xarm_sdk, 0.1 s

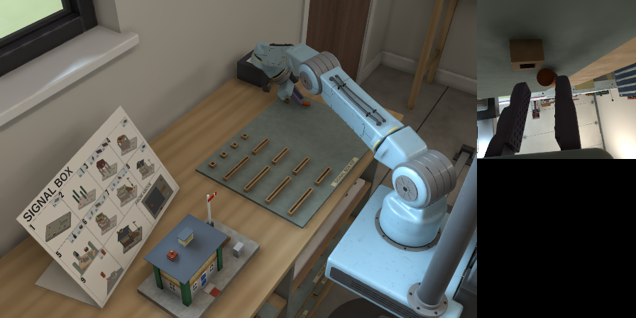R 584 -344 36, -61 -25 -75, 38 -92 0, 26. Base. Camera -74 943 1062, 43 -60 -68, -82 -58 0
arm.set_servo_cartesian([584.4, -343.9, 35.6, -179.8, 41.4, 22.5])
arm.set_gripper_position(310)
base.move(0.0, 0.0, 0.0)

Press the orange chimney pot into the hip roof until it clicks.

arm.set_servo_cartesian([576.8, -346.3, 26.6, -179.8, 41.4, 21.6])
base.move(0.0, 0.2, 0.0)
